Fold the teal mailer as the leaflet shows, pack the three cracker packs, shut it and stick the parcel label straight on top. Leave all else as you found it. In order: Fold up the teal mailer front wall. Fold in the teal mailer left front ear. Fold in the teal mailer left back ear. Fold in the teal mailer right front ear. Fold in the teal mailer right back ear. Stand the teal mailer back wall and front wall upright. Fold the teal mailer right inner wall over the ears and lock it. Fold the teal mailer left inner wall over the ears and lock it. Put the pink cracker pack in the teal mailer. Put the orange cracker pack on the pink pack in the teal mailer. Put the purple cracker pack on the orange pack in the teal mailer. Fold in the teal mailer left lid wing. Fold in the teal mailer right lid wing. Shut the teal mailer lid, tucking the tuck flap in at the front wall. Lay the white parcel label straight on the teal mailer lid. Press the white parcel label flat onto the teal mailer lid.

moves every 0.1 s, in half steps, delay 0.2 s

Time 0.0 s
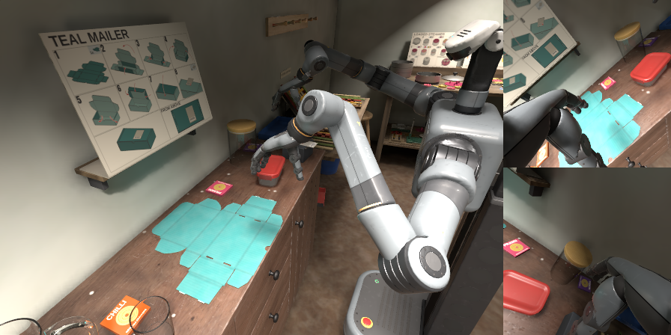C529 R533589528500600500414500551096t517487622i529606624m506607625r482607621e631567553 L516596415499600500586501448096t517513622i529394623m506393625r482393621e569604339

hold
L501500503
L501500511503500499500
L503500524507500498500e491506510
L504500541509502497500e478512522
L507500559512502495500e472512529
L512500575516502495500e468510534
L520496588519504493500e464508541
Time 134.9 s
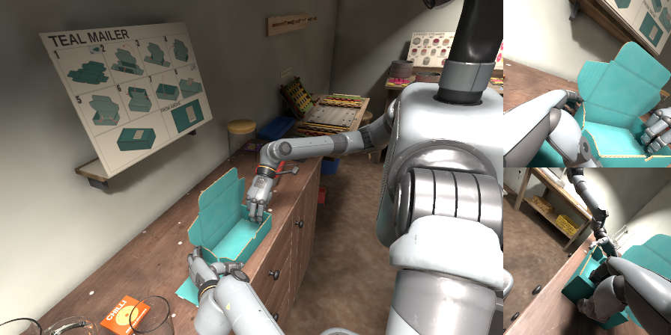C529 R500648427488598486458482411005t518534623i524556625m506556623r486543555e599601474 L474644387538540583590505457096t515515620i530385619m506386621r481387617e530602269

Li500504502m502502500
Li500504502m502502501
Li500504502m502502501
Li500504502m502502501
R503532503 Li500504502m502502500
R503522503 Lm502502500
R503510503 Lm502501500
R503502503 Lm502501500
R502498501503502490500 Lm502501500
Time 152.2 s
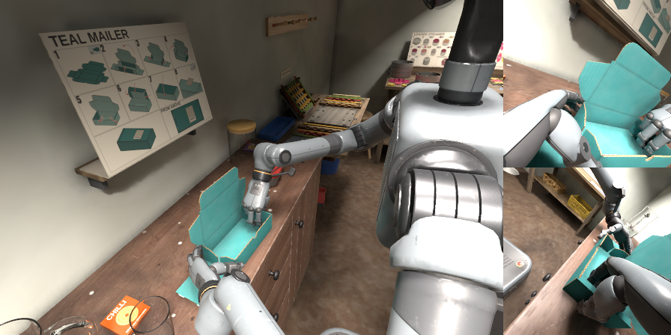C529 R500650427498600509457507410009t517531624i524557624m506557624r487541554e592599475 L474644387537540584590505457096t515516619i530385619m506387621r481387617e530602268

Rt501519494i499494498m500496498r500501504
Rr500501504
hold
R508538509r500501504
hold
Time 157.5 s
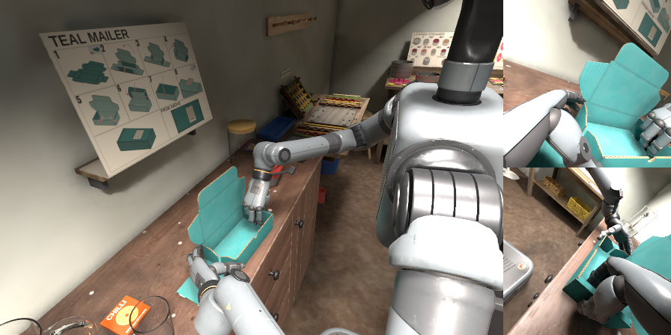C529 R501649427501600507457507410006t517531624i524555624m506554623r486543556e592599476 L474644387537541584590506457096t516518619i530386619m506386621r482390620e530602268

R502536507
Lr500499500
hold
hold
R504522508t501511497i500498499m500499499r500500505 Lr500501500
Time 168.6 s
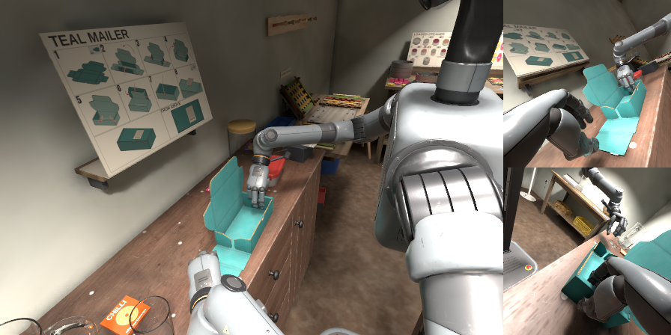C529 R502648448497600493471492405003t517534624i524554624m506553623r486543556e594594480 L474634365497579561533559426026t517476624i525433625m506434625r487460566e542592256

R501504503489500503500 L498504493502504515500t500495500i500505500m500504500
R501504503489500503500 L497510495502504513500t500495500
R501504503491500503500 L497514497501504511500t500495500m500502500
R501504503491500501500 L496522501502502507500t500494498i500504499m500505498r500500499
R501504503489500501500 L497530503503500505500t501490497i500506498m500506497r500500497
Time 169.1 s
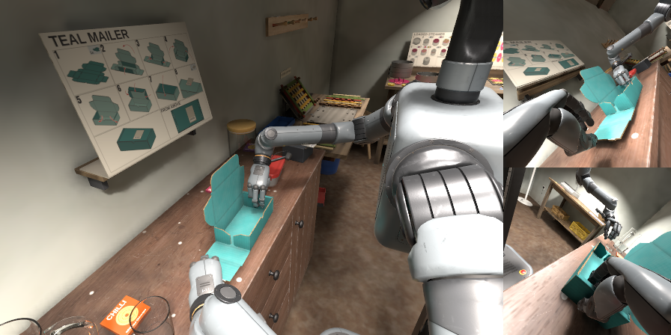C529 R502648448494599486472485405003t517534624i524554624m506553623r486543557e596595479 L473635363488577562521563426013t517469624i525440625m506440625r487460566e547596258

R501504503489500503500 L499534504t500499500i500500499m500500499r500500501
R501504503489500503500 L499536504502498501500i500498501m500497501r500500501
L500532506r500500502
L500524506502500501500m500499501
L499514502502500501500
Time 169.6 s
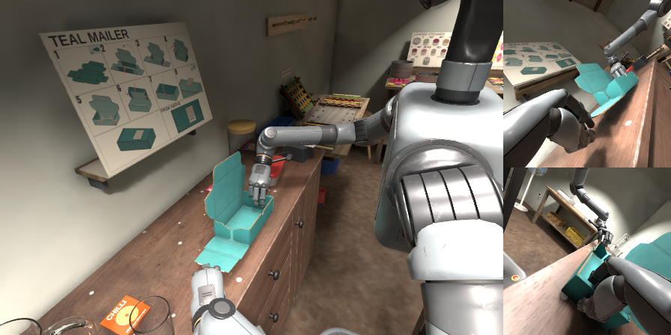C529 R502648449491597477473476407003t517534624i524554624m506553623r486543557e597596478 L472642363485575564517566427001t518462622i524444623m506444623r487460566e549602263

hold
hold
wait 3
L498500499
hold
L498500499
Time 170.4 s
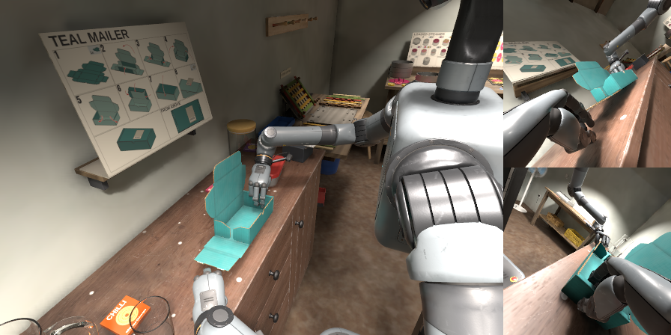C529 R502648449491597476473474407003t517534624i524554624m506553623r486543556e597596478 L472646364484574565517567428006t517464623i524442625m506442625r487460567e550605265

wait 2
L504500514
L511500526e490498497
L514496534
Rt504532486 L514488536
L514480536i500499500
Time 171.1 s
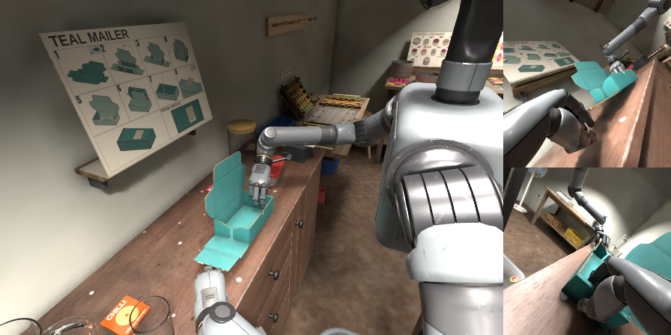C529 R502648449491597476473474407003t517534624i524554624m506553623r486543556e597596478 L473646367484574565518567428006t517464623i524442625m506442625r487460567e549605265

L514474534
R501504498501502498500 L514472536i500498500
R501504498503502497500 L513476538i500498500
R499504497506500495500 L513482538497500501500i500498500
R499504497506500495500 L515488540t500501500i500498500m500499500
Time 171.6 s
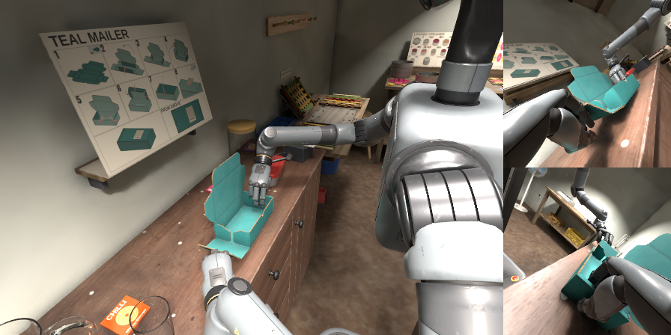C529 R502648449491597477473475407003t517534624i524554624m506553623r486543557e597596478 L476640376485574566518567428005t517464623i524443625m506442625r487460567e545602263

R499504497506502495500 L514494542500504500500i500498500
R499504497505500497500 L514500542500508500500t500503500i500495501m500498500
R499504497 L514502542498512499500t500502500
R501504498501500498500 L514500542498516499500t500503500i501493501m500497500
R501504498501500496500 L511498537500518500500
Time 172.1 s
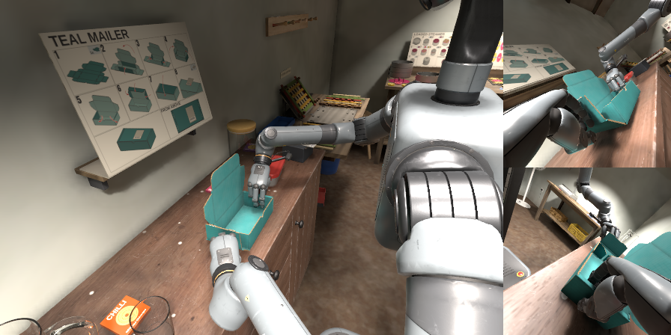C529 R502648449494598483472482406003t517534624i524554624m506553623r486543557e596595479 L481637386487574566515567427007t517465623i525442624m506441625r487460567e537601265

R499504497503500497500 L509498530500516500500i500495500
R499504497505502497500 L505498518500510500500
R499504497505502497500
R499504496506500495500
R499504496506500495500
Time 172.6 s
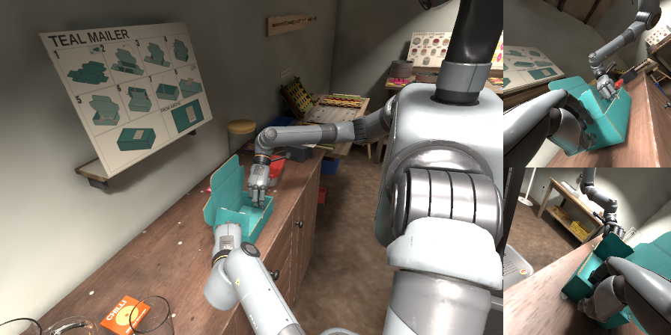C529 R502648448495599486472485405003t517534624i524554624m506553623r486543556e596595479 L484636395495574567506567426014t517468623i525437624m506438625r487460567e531604270

R499504496505500497500 Li500497502
R499504496505500497500
hold
hold
L500500508498506499500t500502500i501494501m500498500
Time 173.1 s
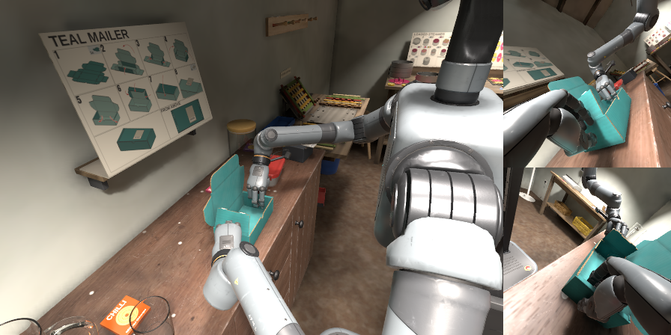C529 R502648448497600492471492405003t517534624i524554624m506553622r486542557e595594480 L484636395496574567505567426013t517468623i525438624m506438625r487460567e531604270

L498500514496514501500t500503500i501492501m500497500e469496513
L496498520494520500500t500505500i501488501m500496500
R501502498 L499498525492522500500t500502500m500498500
Rm500490495r500501499 L500498525488522498500t500505500i502480503m500495500
L502498526483522501500t500502500m500497500
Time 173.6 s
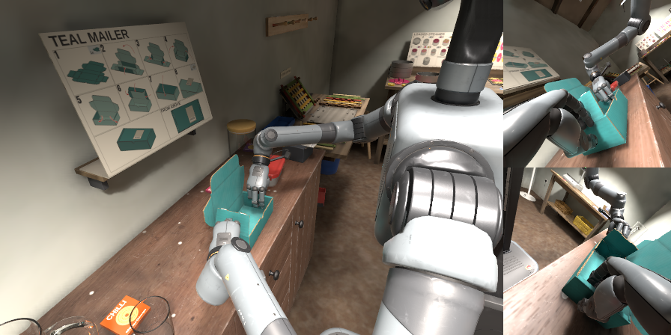C529 R502648448498600493471493405003t517533624i524554624m506552622r486542557e594594480 L484636396500576565499565424015t517470623i525442623m506436625r487460567e526604272

L506500527480520502500t500506500i502473503m500491501
L506504527478520504500t500502500m500493502
Rt504535484i499489494 L511504526474520504500t500506500i503465503m500486503
L512506529471518506500t500501500m500488503
L503512518470514509500t500505500m500492500
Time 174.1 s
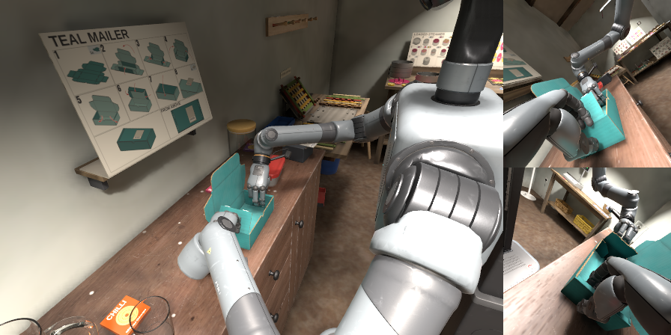C529 R502648450498600494470494405003t517531624i524551623m506550622r486543556e595594480 L483636400511586550480552417022t517477624i525441621m506435622r487460567e513600279

R497502495t504532486i499486494m500489494 L501510511470512509500t500504500i499508500m500494500
L501510509467510511500i499514500
R497502495 L501514509467508513500i499514500
L500520508469504511500
L498522506474502509500t500498500i500501500m500501500
